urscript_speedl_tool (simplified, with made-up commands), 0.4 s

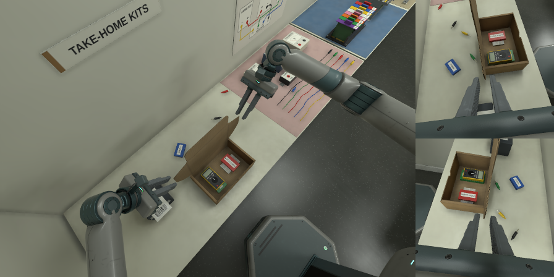R 108 668 422, -39 83 -40, -71 0 70, 23. L -171 669 139, 39 83 40, 71 0 -70, 23. Base. Camera 867, -5 90 42, 100 5 0

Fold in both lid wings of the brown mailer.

right: speedl(in_tool([-0.001, -0.001, 0.090, -0.01, 0.00, 0.02]), a=5)
right: rq_move(218)
left: speedl(in_tool([0.002, -0.001, 0.091, 0.00, 0.00, 0.00]), a=5)
left: rq_move(218)
set_base([0.000, 0.000, 0.000])
